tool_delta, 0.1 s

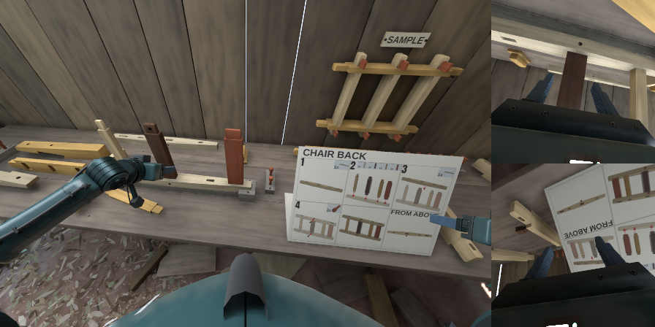R 501 396 217, 17 74 65, -97 0 25, 80. L -289 432 438, 9 66 75, -99 -1 12, 72. Base. Head 0 43. Camera 575, 0 68 73, 100 0 0

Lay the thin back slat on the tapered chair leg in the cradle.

R500500500 L519500461500502503481 B500500500
